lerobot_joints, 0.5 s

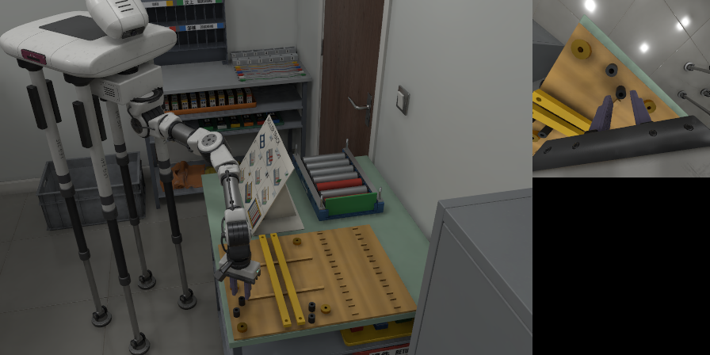R joints 4 95 113 46 -110 -77 33, 863 -289 55, 0 0 -100, -98 -18 0, 31. Torso joints 674. Base. Camera 1566 -1146 1169, -48 69 -54, 82 57 -2
{"j1.pos": 3.6, "j2.pos": 94.6, "j3.pos": 113.3, "j4.pos": 46.4, "j5.pos": -110.1, "j6.pos": -76.8, "j7.pos": 32.9, "grip.pos": 28, "t1.pos": 674.0, "forward.pos": 0.0, "left.pos": 0.0, "turn_left.pos": 0.0}

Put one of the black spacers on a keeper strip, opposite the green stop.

{"j1.pos": 3.9, "j2.pos": 92.4, "j3.pos": 113.3, "j4.pos": 45.4, "j5.pos": -108.8, "j6.pos": -75.5, "j7.pos": 33.0, "grip.pos": 28, "t1.pos": 674.0, "forward.pos": 0.0, "left.pos": 0.0, "turn_left.pos": 0.0}
